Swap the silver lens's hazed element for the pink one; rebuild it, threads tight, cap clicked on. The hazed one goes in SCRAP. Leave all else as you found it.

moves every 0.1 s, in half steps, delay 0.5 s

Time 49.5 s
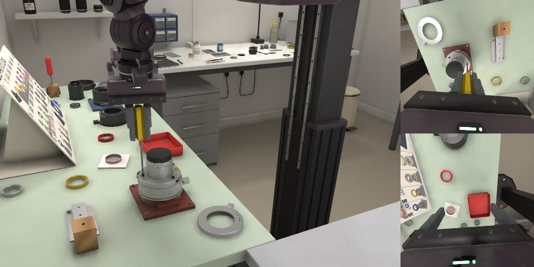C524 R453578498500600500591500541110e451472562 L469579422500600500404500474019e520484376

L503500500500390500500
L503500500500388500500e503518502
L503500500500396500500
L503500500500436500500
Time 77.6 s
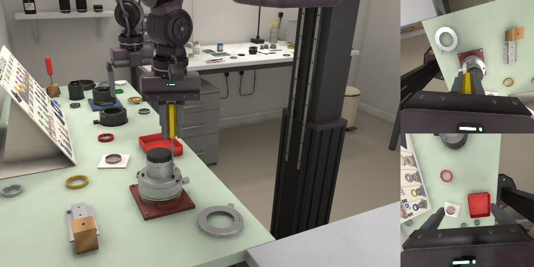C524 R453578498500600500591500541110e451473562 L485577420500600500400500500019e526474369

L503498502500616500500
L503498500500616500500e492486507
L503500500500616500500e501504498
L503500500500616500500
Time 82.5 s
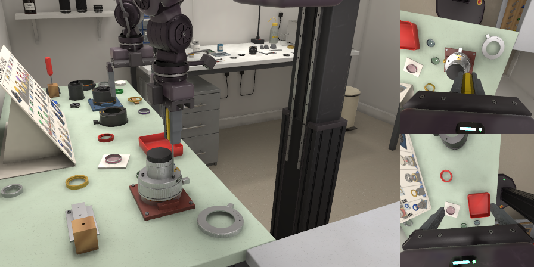C524 R453578498500600500591500541110e451472562 L486579420500600500549500413019e531486368

L502484501500508500500
L503488502500546500500e492484501
L505492504499586502500e483462502
L508494503500604500500e483456502
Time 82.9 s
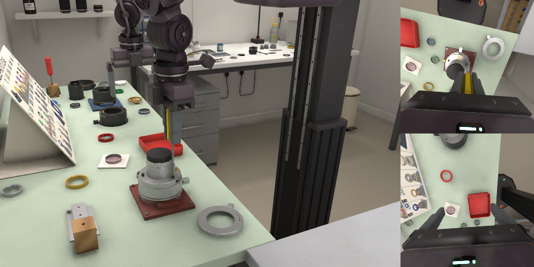C524 R453578498500600500591500541110e451472562 L485579420500600500550500413019e531486368

L509492505500608500500e486468504
L509492507500608500500e490478503
L511494509500608500500e491486505
L512494514500608500500e488482506
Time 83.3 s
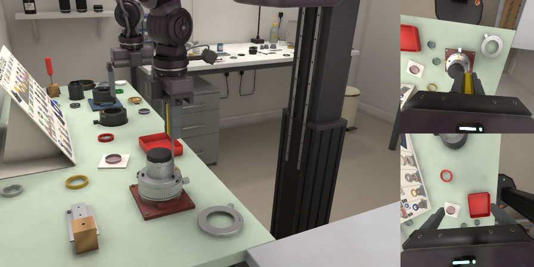C524 R453578498500600500591500541110e451472562 L486576420500600500536500407019e531484367

Re498502496 L512494517500610500500e485482509
L510494520500610500500e483482509
L506496522500608500500e483492512
L504498524500608500500
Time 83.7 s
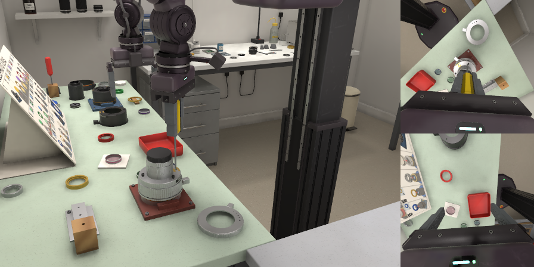C524 R453578498500600500591500541110e451473562 L487575421500600500456500410019e528476368

L501500524500608500500
L496498525502608501500
L491498524502608501500e471480523
L488498521500608500500e469476527
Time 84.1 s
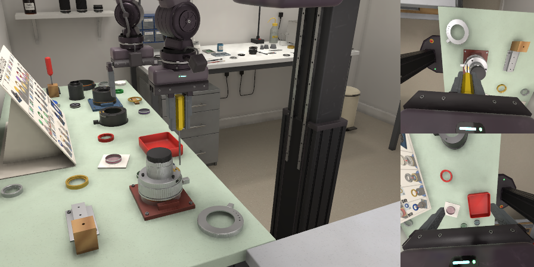C524 R453578498500600500591500541110e451473562 L489574425500600500404500472019e525472370

L487498520500608500500e469478529
L485500516500608500500e473480527
L483498512502608501500e479476524
L484498508502608501500e481474524
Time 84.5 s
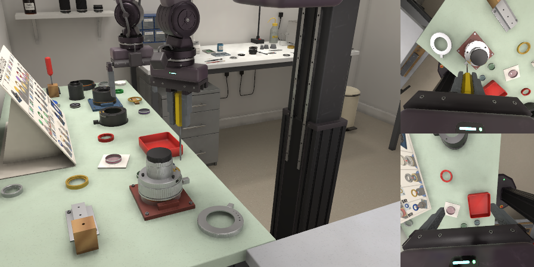C524 R453578498500600500591500541110e451473562 L489574430500600500415500553019e521471373

L485498506502608501500e481474528
L488498503502608501500
L487498500500610503500
L490498500499608502500
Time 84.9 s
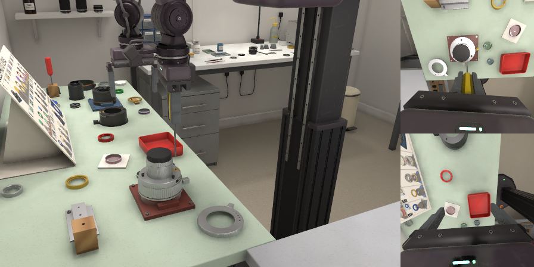C524 R453578498500600500591500541110e451473562 L485574435501600500482500598019e514465379

L494498501500608500500
L498498499500608500500e494494511
L500498497500600500500e498504503
L501500498500562500500
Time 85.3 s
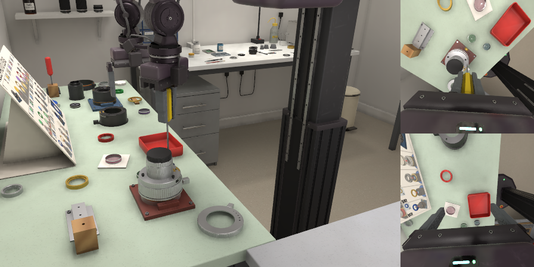C524 R453578498500600500591500541110e451473563 L481574436500600500561500579019e510459384

L501500498500522500500
hold
L503498500
L503500500500500500500
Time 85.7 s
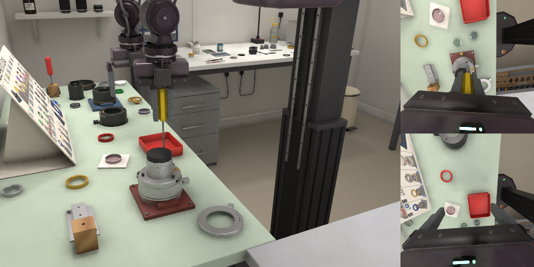C524 R453578498500600500591500541110e451473563 L479574436500600500600500508019e508455388

L503506500500506500500
L503514500500510500500e494516498
L503518500500512500500e496524492
L501518498502512501500e497524498
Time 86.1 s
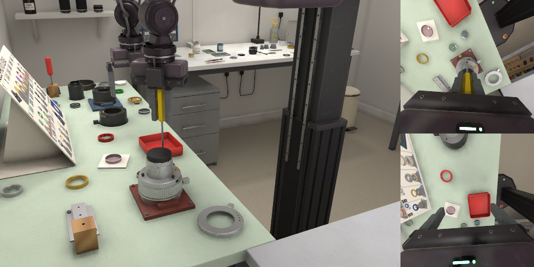C524 R453578498500600500591500541110e451473562 L479574436500600500598500480019e508455388

L503510500e500514497
hold
L503498500499500502500
hold
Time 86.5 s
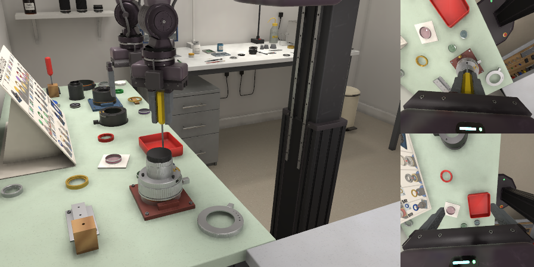C524 R453578498500600500591500541110e451472562 L479576436501600500597499475019e507456388

hold
L501506498
L501512498500492500500e502528494
L503508500500454500500e510546480
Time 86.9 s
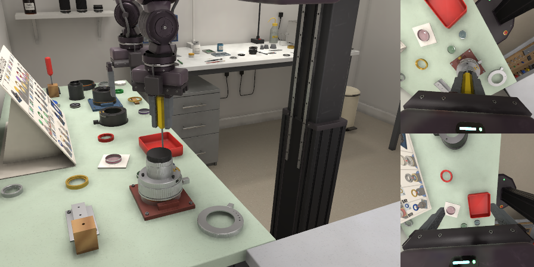C524 R453578498500600500591500541110e451472562 L478578436500600500596500471019e507459387

L501502498500414500500e514540476
L502502497502396501500
L501502498502392501500
L501500498500392500500
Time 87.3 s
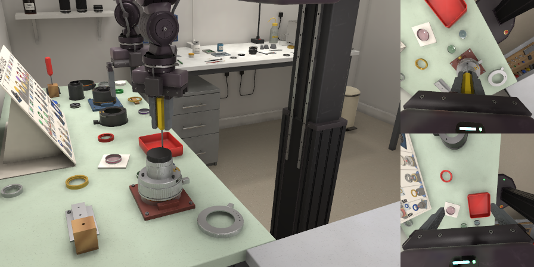C524 R453578498500600500591500541110e451472562 L478579436500600500596500472019e507460388

L501500498500392500500
L501500498499392502500
L503500500499392502500e507524495
L501500498500392500500
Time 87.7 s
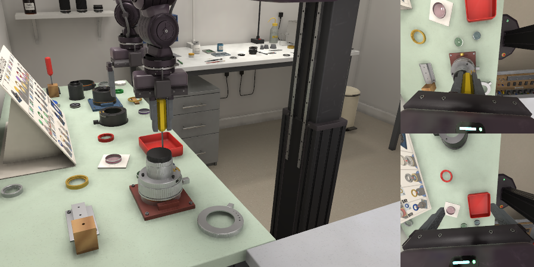C524 R453578498500600500591500541110e451471562 L478580436500600500594500535019e510468383

L501500498500392500500e505518497
L501500498499392502500
L501500498499392502500
L501500498500392500500e508522496
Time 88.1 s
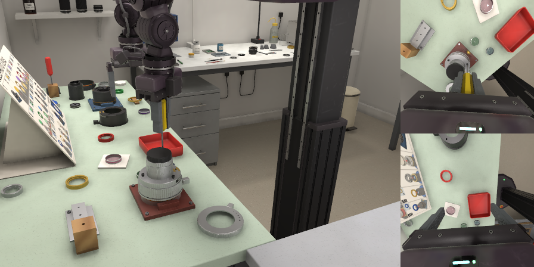C524 R453578498500600500591500541110e451471562 L478580436500600500537500593019e513475381

L501500498500394500500
L501500498499394502500e506518499
L503500500499392502500e502506501
L501500498499392502500e496492502
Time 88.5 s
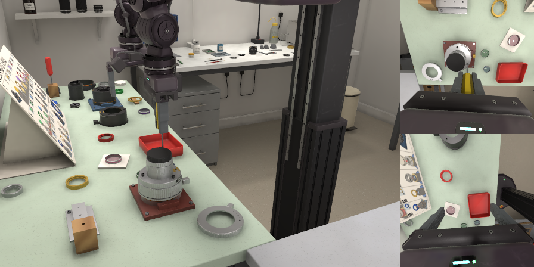C524 R453578498500600500591500541110e451472562 L478580436500600500456500590019e514479379

L501500498499392502500
L501500498500392500500e499500502
L502500497500392500500e499498502
L503500500499392502500e496494502
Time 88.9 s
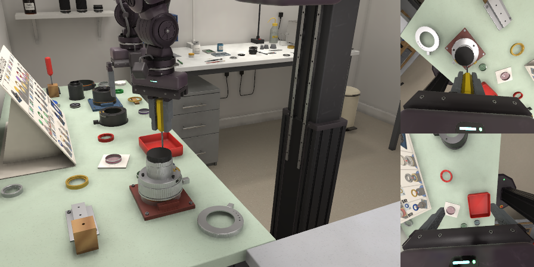C524 R453578498500600500591500541110e451472562 L478580436500600500404500529019e516484378

L503500500499392502500e496496502
L503500500500392500500e500508503
L503500500500392500500e498500503
L503500500500392500500
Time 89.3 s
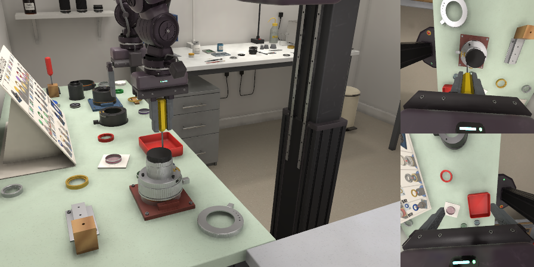C524 R453578498500600500591500541110e451472562 L478580436501600501414501448019e516484378

L503500500499400502500
L503500500499438502500
L501500498500480500500
hold
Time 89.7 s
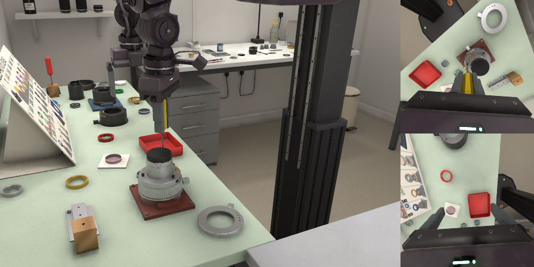C524 R453578498500600500591500541110e451472562 L479580436500600500481500402019e516484378

hold
L504488498499504502500
L504480498499514502500e496482499
L503484500500554500500e492474501
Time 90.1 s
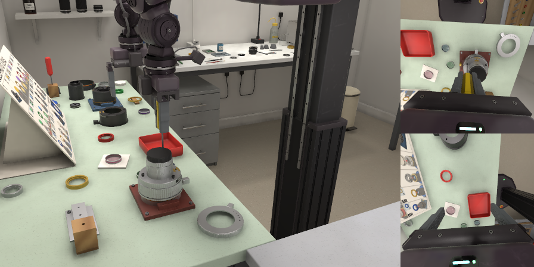C524 R453578498500600500591500541110e451472562 L479580436500600500538500407019e517486378

L502494501500596500500e490476503
L503498500500614500500
L503498500500616500500
L503500500500614500500e488470506
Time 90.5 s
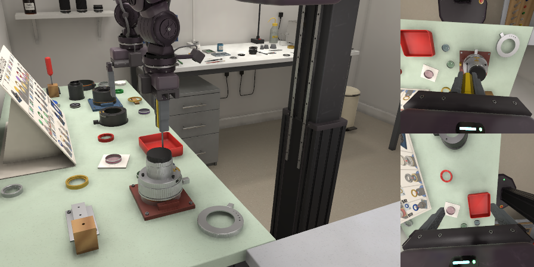C524 R453578498500600500591500541110e451472562 L479578436500600500536500407019e517486378

L501500498500616500500
L500498500500616500500
L502498501500616500500
Re498498496 L503500500500616500500e489470511
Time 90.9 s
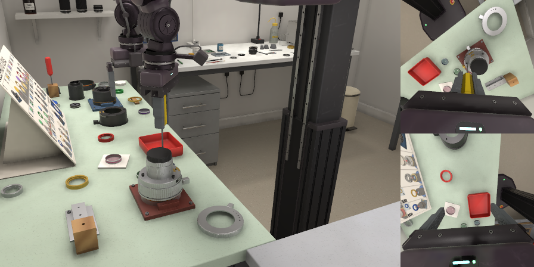C524 R453578498500600500591500541110e451472562 L479577435500600500465500406019e516481378

L503500500500616500500
L502500501502616501500
L502500501502616501500e488472516
L503498500500614503500
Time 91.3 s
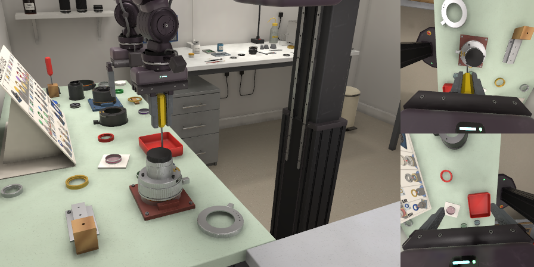C524 R453578498500600500591500541110e451472562 L478577435500600500405500468019e513475380

L503498500500616500500
L502498501500616500500e493484509
L503498500500616500500e496494505
L503500500500614500500e498500503
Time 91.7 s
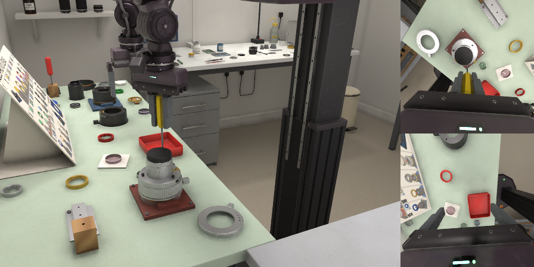C524 R453578498500600500591500541110e451472562 L478577436500600500415500553019e511469382

L503500500502616501500e500500500
L503500500502616501500e500502500
L503500500500616500500e499506502
L503500500500616500500e499506502
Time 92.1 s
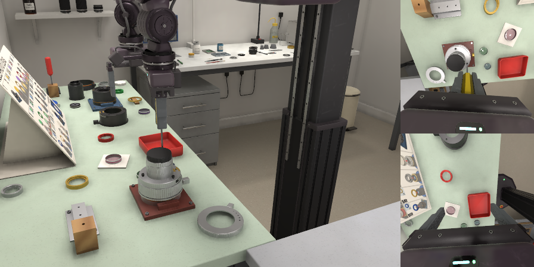C524 R453578498500600500591500541110e451472562 L478577436500600500489500599019e509463385

L503498500500616500500e498500503
L503498500500616500500e499504502
Re497494495 L506500499500608500500
L506500499502566501500e499496502
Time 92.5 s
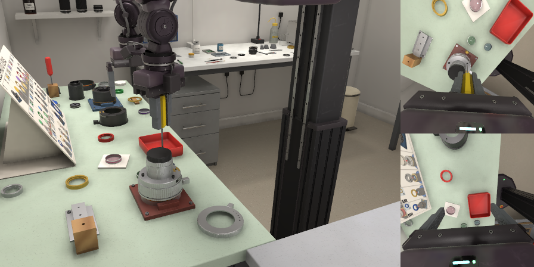C524 R453578498500600500591500541110e451472562 L478578436500600500570500571019e509462385

L501498498502522501500
hold
L503498500
hold
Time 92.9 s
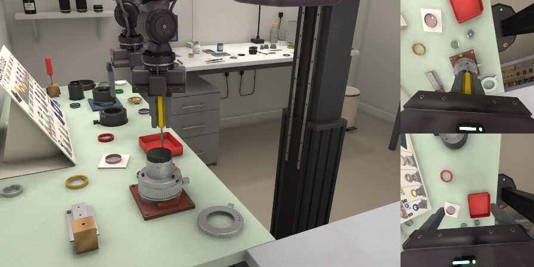C524 R453579498500600500591500541110e451473562 L478578436501600500600499491019e509463385

L502506501
L503512500499492502500
L503510500500452500500
L501502498500406500500
L501500498500388500500
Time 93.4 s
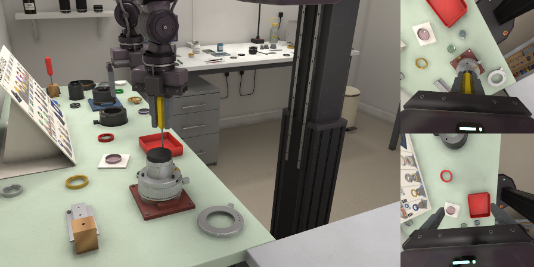C524 R453578498500600500591500541110e451472562 L479578436500600500596500472019e509462385

L501500498500384500500
L501500498500382500500
L501500498499382502500
L501500498499384502500
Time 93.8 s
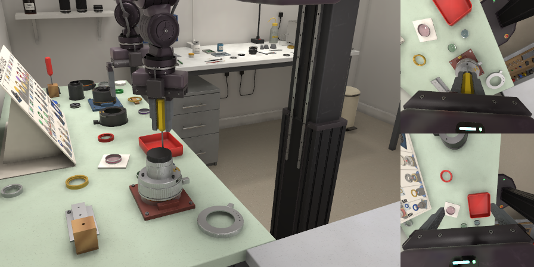C524 R453578498500600500591500541110e451472562 L478580436500600500599500488019e509465385

L501500498499384502500e509528495
L501500498500382503500
L501500498499384502500
L501500498500384500500e508524496
